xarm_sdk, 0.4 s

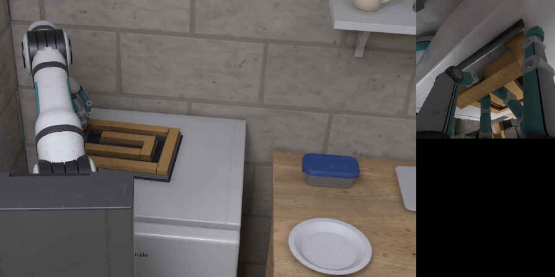R 722 49 927, -14 -35 -93, -18 -91 37, 29, tips 0 -24 147, 95 -31 143, 13 17 145, -13 17 146, -89 -29 145. Base. Camera -1000 -148 2016, 83 -9 -55, -8 -100 5
arm.set_servo_cartesian([722.5, 48.5, 927.0, 158.1, 3.7, -12.9])
arm.set_gripper_position(154)
arm.move_thumb(0.0, -23.7, 146.5)
arm.move_index(94.8, -31.1, 143.3)
arm.move_middle(13.5, 17.2, 145.3)
arm.move_ring(-12.7, 17.1, 145.6)
arm.move_little(-89.1, -29.0, 144.8)
base.move(0.0, 0.0, 0.0)

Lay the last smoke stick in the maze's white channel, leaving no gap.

arm.set_servo_cartesian([722.0, 48.9, 909.1, 157.6, 3.5, -12.6])
arm.set_gripper_position(72)
arm.move_thumb(0.0, -5.9, 137.2)
arm.move_index(99.4, -32.7, 139.7)
arm.move_middle(15.4, 5.5, 141.3)
arm.move_ring(-15.7, 4.1, 140.7)
arm.move_little(-89.8, -28.9, 144.7)
base.move(-0.1, 0.0, 0.0)
